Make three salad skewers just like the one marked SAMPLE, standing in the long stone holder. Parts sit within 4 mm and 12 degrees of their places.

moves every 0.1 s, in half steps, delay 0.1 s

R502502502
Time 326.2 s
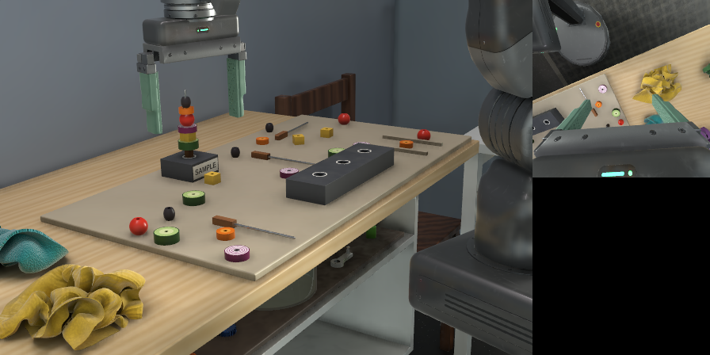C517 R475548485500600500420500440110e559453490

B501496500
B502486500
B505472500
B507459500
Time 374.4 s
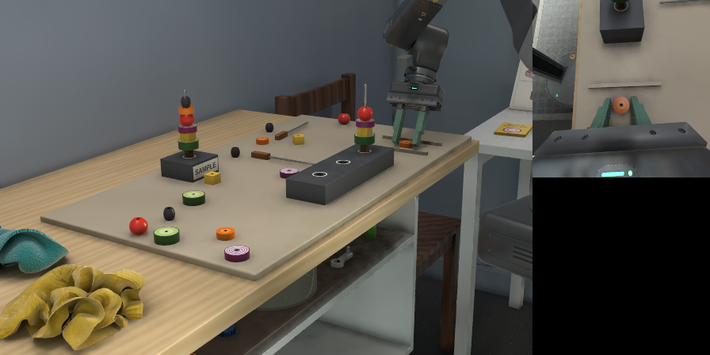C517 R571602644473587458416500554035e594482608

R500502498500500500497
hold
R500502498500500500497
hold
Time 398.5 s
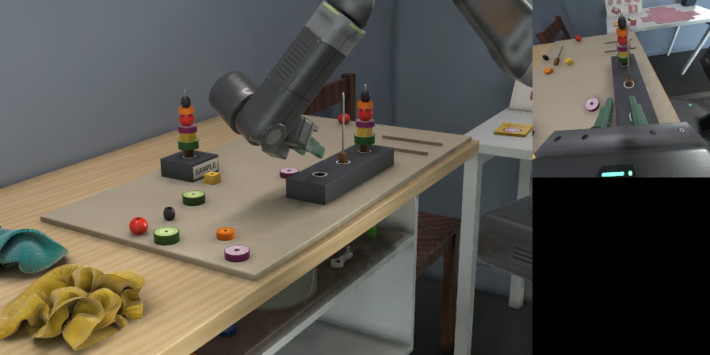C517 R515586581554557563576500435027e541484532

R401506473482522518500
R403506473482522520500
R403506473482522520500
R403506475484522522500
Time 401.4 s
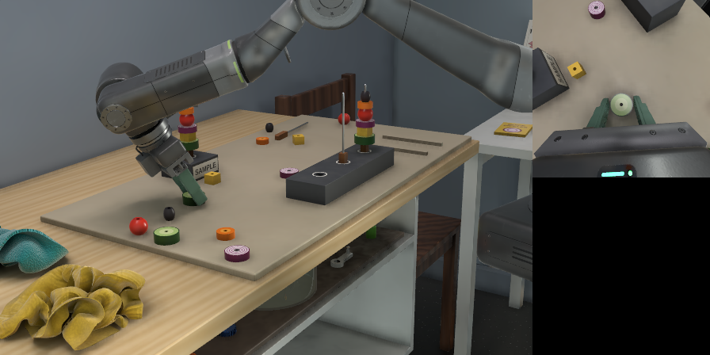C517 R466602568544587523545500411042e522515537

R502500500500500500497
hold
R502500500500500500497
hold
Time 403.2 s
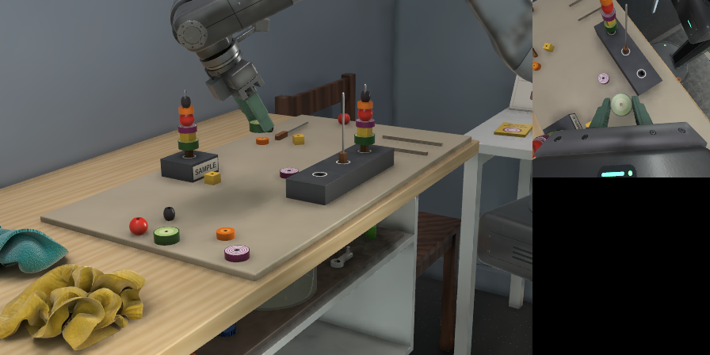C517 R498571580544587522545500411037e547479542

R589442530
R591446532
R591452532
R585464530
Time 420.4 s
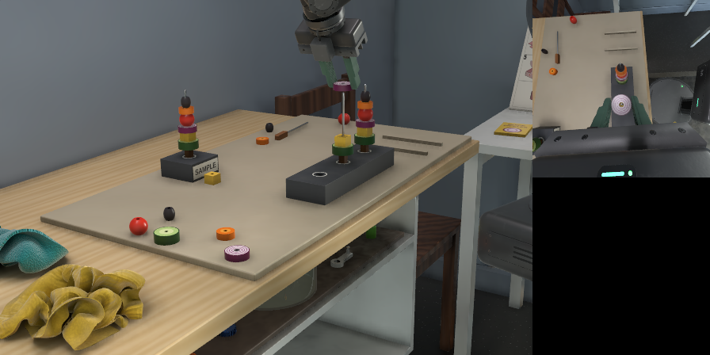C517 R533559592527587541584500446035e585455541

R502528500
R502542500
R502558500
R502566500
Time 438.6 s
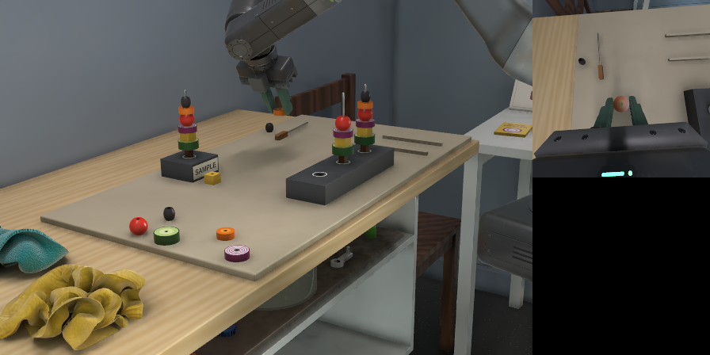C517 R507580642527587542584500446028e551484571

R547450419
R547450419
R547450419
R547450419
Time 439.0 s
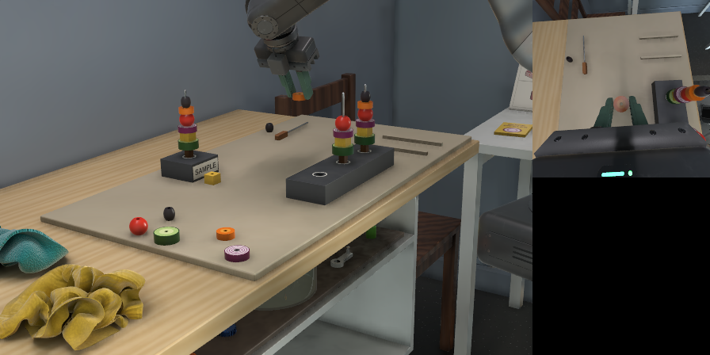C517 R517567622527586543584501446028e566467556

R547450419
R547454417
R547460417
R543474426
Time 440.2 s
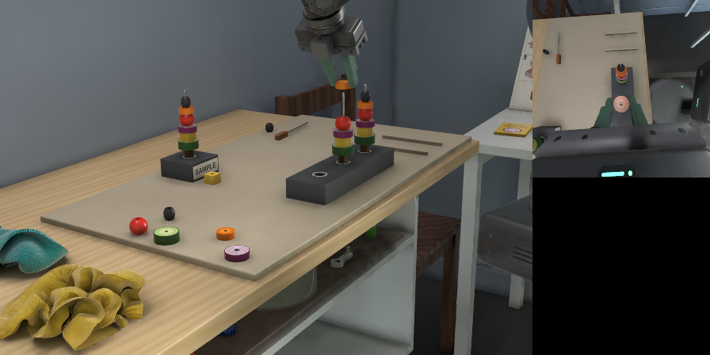C517 R533558592527587542584500446028e586455541

hold
hold
R502502502
R502504502
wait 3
R502508500
R502516500
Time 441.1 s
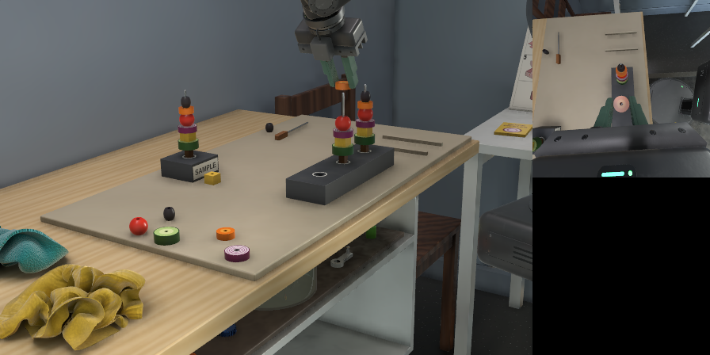C517 R533558592527587542584500446028e585455541

R500522500
R502526500
R502536500
R502546500
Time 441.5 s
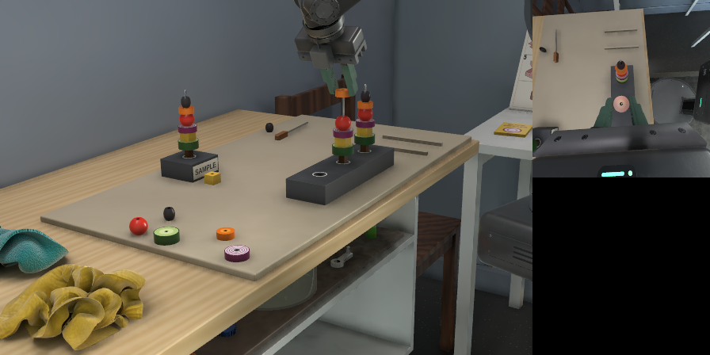C517 R533562592527587542584500446028e583456541

R502542500
R502530500500500500512
R502514500
hold
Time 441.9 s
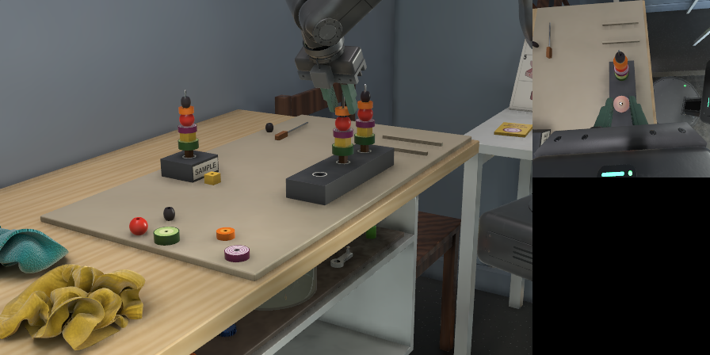C517 R533571592528586542584500446028e577459542

R502502500
hold
hold
hold
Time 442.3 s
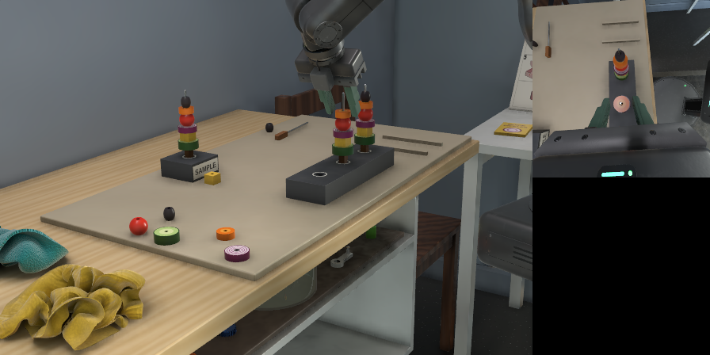C517 R533571592527586542584500446040e577459542

hold
R495490488
R482480478
R461480490
R443488515500500500494
R440504552
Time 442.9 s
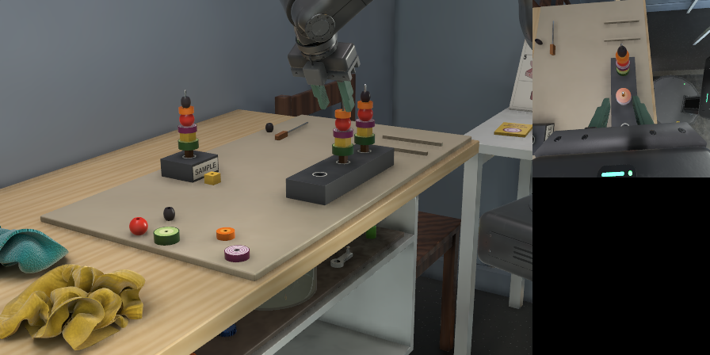C517 R528567590527586542584500446040e577459541

R447518577
R456524590
R464524594
R471524595
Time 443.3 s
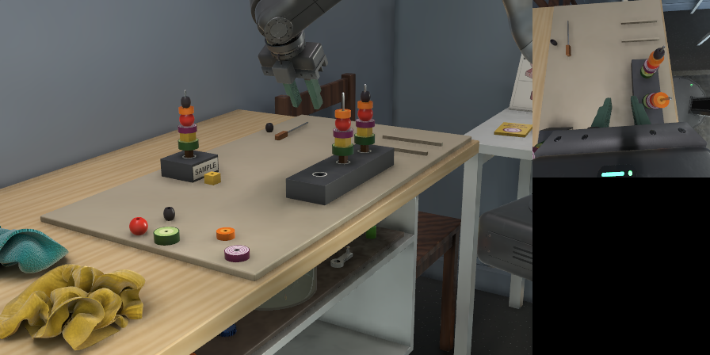C517 R516570605528586542584499446034e565466549

R475524597
R479524598
R481524598
R483522598
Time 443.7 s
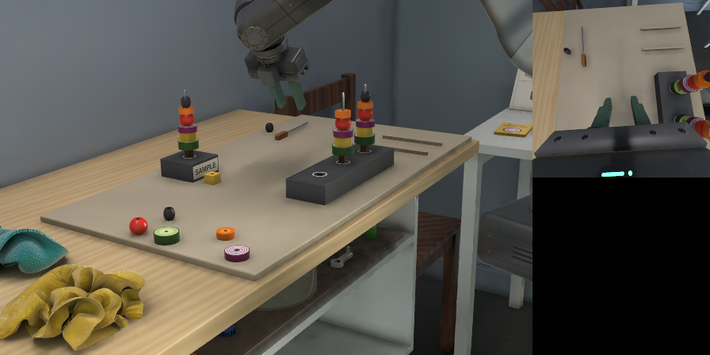C517 R510575626528587542584499446034e557474561

R485522600
R485524600
R485524600
R487522600
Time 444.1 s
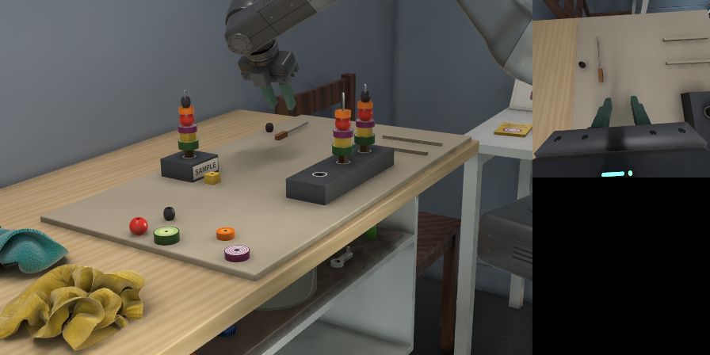C517 R506581650528587542584499446034e550488577

R487522598
R487524596
R486522594
R490520585
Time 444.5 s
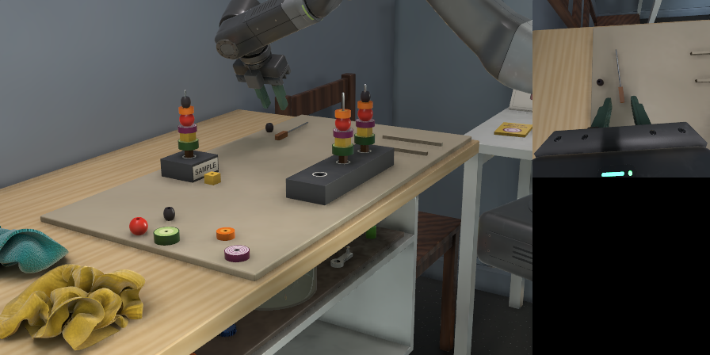C517 R503585669528587541584499446034e547499586

R492518571
R492518549
R495520533
R499516514
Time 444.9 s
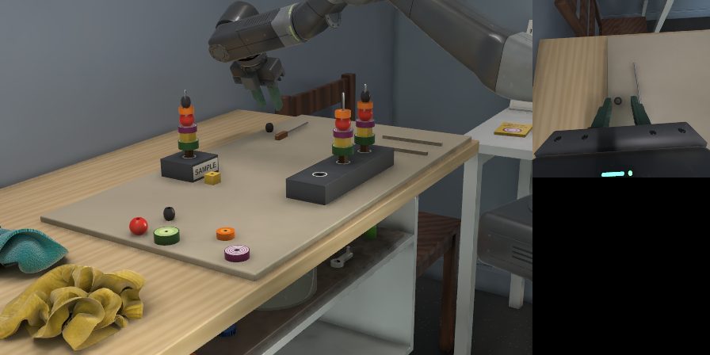C517 R501589685528587542584499446034e544514596

R502510504
hold
hold
hold
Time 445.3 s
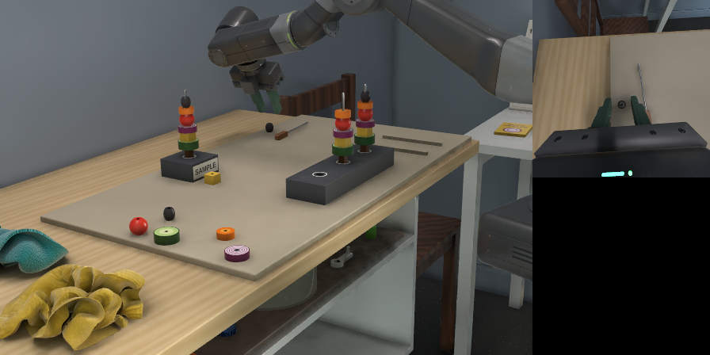C517 R500591687527587542584500446034e543517597

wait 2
R502500498
hold
R502500498
R502500498
hold
R502502498500500500497
R502512498
R502524500
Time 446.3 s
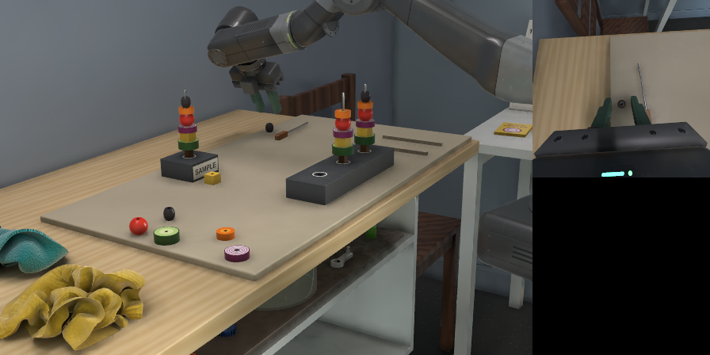C517 R500591687527587542584500446034e543517597

R502536500
R502542500500500502497
R502536498
R504524500500500500500
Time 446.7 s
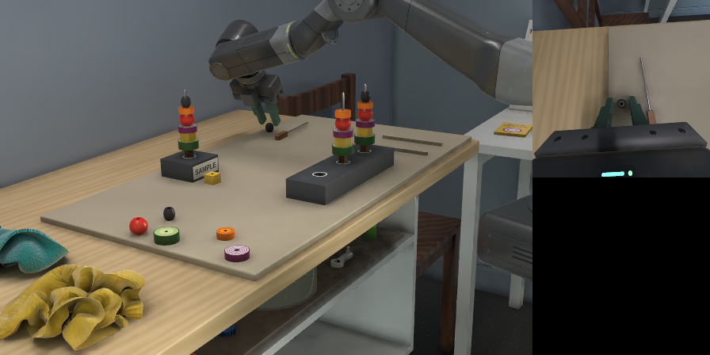C517 R500599687527587542584500446028e542520598

R502512500
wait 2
R502500498500500500497
R502500498500500500496
hold
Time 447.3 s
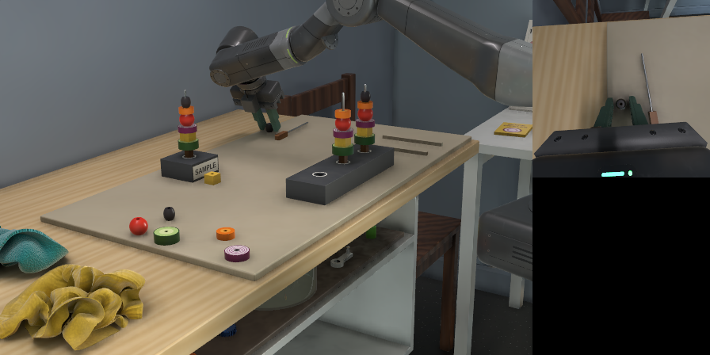C517 R500602687527587542584500446028e542522598

hold
R504500500500500500497
hold
R502500500500500500497
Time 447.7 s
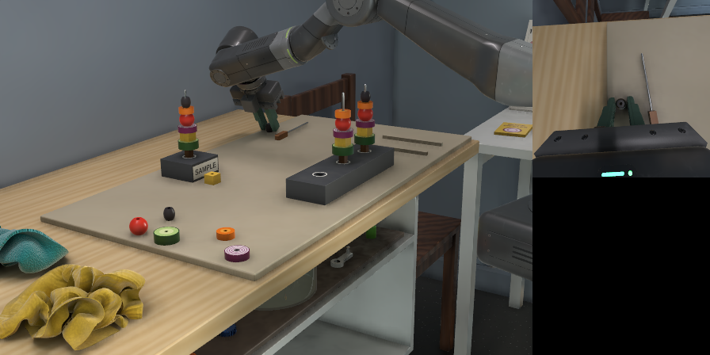C517 R500602687527587542584499446021e542522598

hold
hold
R502502498500500502497
hold
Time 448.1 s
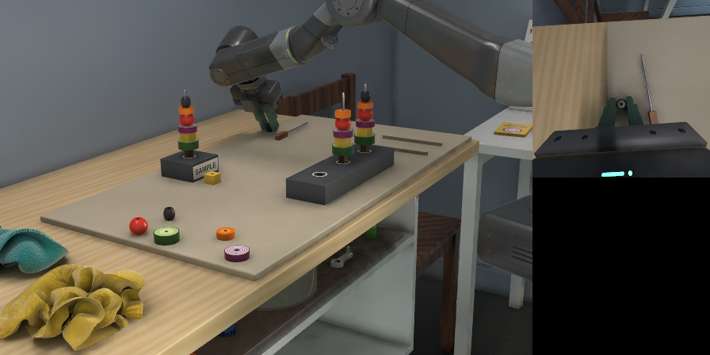C517 R500602687527587542584500446018e542522598

R504500500500500500496
R502500500500500500509
R502496498
R504478496500500500497
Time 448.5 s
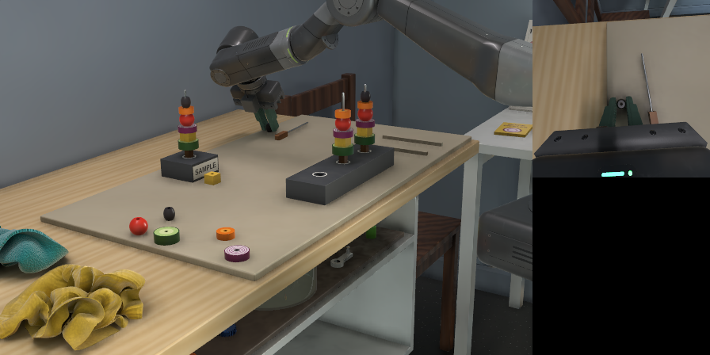C517 R500602687527587542584500446016e542522598

R507458487500500500509
R515444463
R524440438
R531444419
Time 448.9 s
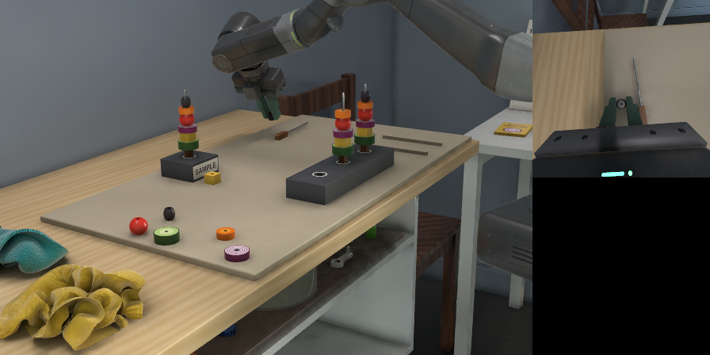C517 R502592682527587542584500446016e544513595

R536454408
R535458404
R537458404
R537458404
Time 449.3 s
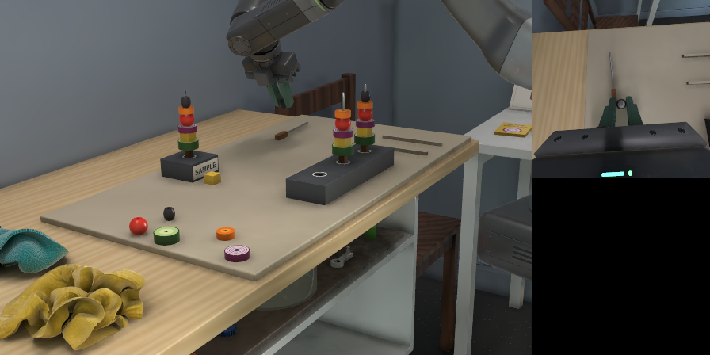C517 R509581662527587542584500446017e551491583

R537458404
R535458404
R535458404
R535456404
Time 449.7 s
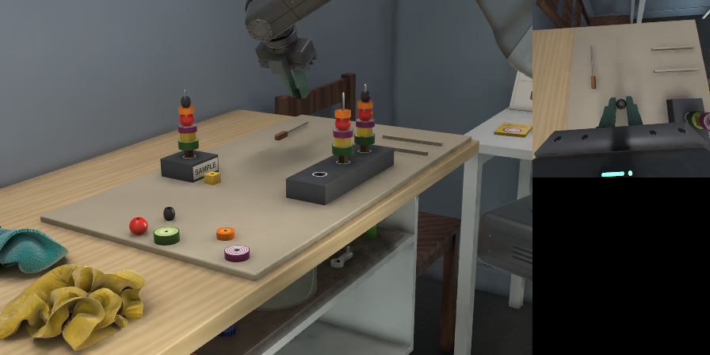C517 R517570638527587542584500446017e562472566

R535456404
R537458404
R537458404
R535460402
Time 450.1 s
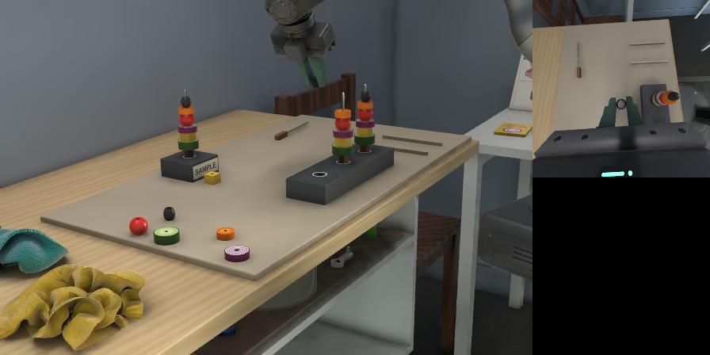C517 R524562620527587542584500446017e571464555

R535466404
R534476411
R529486421
R521504442
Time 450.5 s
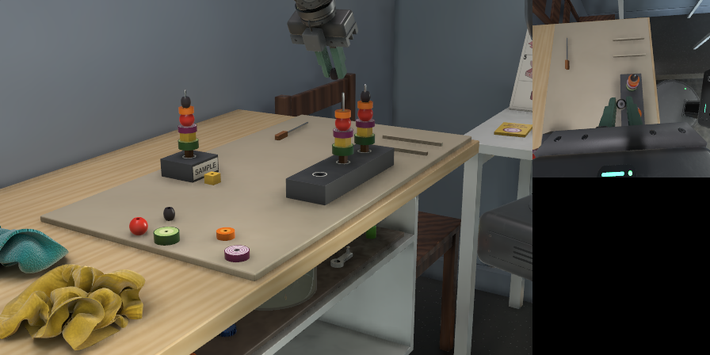C517 R531555599527587542584500446017e583456544

R513518463
R507520483
R502512496
R502506500
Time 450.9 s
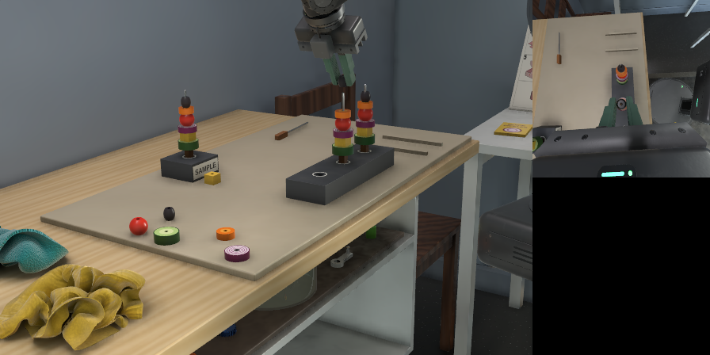C517 R533558592527587542584500446017e586455541

hold
R502502500
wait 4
R502504502
hold
hold
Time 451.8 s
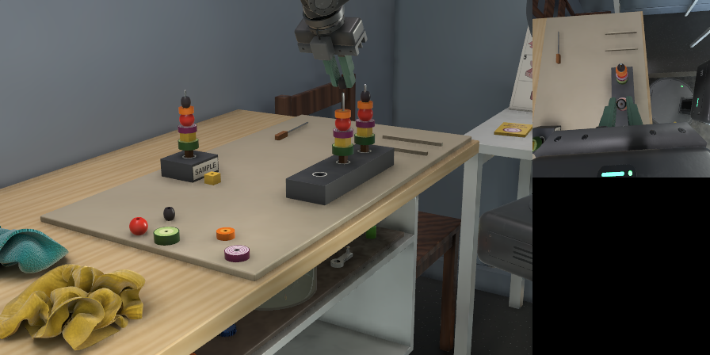C517 R533558592527587542584500446017e586455541

hold
R502510500
R502520500
R500530502
R500534502
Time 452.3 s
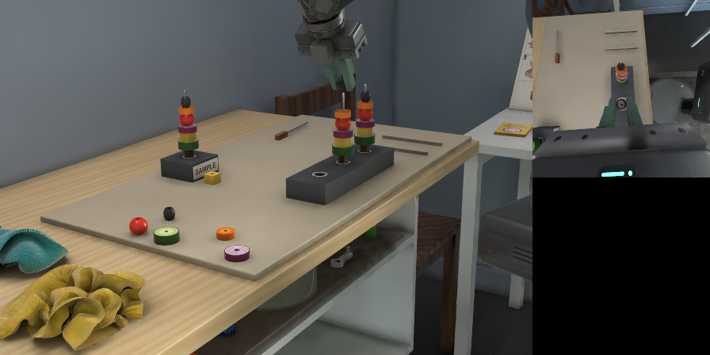C517 R533560592527587542584500446017e584456541

R502536500
R504534500500500500514
R502522500
hold
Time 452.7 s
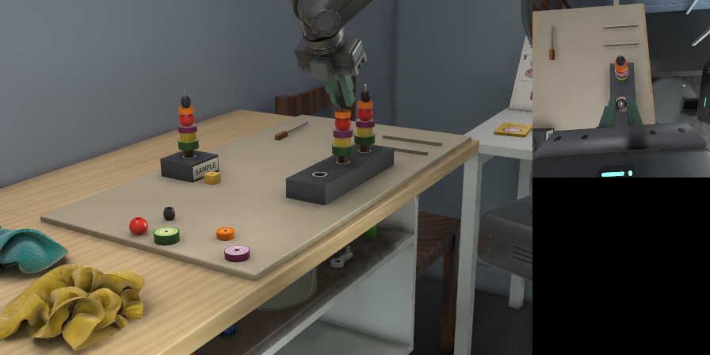C517 R533567593527587542584500446017e580458542

hold
hold
hold
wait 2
R493490487
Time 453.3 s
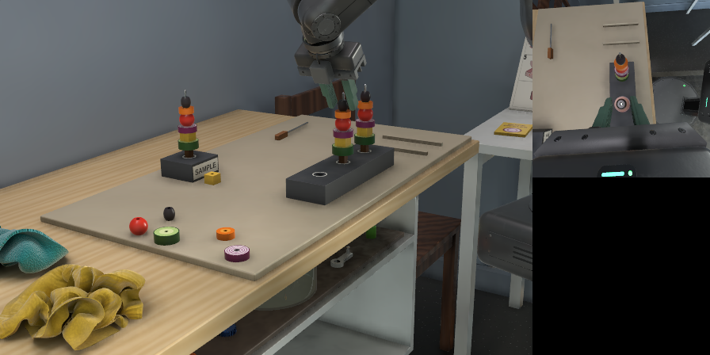C517 R533568593527587542584500446031e579458542

R482480478
R461482492492500505500
R443494517485500509497
R442510551479498512500
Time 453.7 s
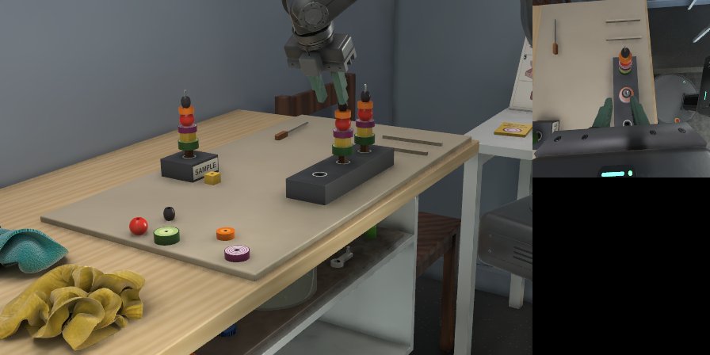C517 R526565591525589538584500446031e579458541

R453524577477498516500
R464530590477500516500
R472530591477500516500
R476528593477498516500
